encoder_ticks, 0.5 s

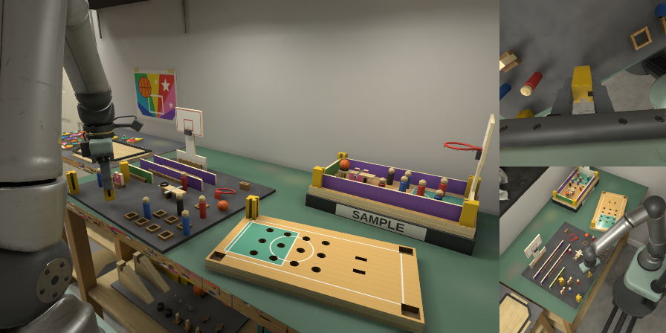R joints -25 14 26 116 -8 52 84, 325 315 922, 0 0 -100, -48 -88 0, 23. Torso joints 427. Base. Camera -36 -403 1221, 76 56 -33, 60 -80 1
1768,2206,2346,3366,1962,2640,3001,23,427,0,0,2048

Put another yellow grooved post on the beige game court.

1893,2038,2330,3419,2056,2733,2468,0,427,0,0,2048
